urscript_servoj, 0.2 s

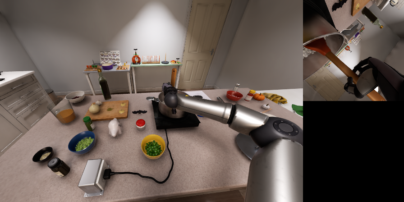R joints 120 44 65 100 -154 -58 8, 663 -191 1180, 67 -72 -18, 73 68 0, 7, tips 15 25 91, 15 52 91, 5 38 53, -8 37 47. Torso joints 776. Base. Head -6 35. Camera 138 -10 1465, 81 -8 -58, -10 -99 0
servoj([2.0939, 0.7727, 1.1344, 1.7385, -2.6873, -1.0204, 0.1429])
rq_move(232)
set_thumb([0.015, 0.025, 0.091])
set_index([0.015, 0.052, 0.091])
set_middle([0.005, 0.038, 0.053])
set_ring([-0.008, 0.037, 0.047])
set_torso([0.776])
set_base([0.000, 0.000, 0.0000])
set_head([-0.1001, 0.6174])

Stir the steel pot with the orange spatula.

servoj([2.1159, 0.9122, 1.1241, 1.8006, -2.7002, -0.9656, 0.0896])
rq_move(255)
set_thumb([0.018, 0.048, 0.077])
set_index([0.020, 0.029, 0.073])
set_base([0.000, 0.000, 0.0002])
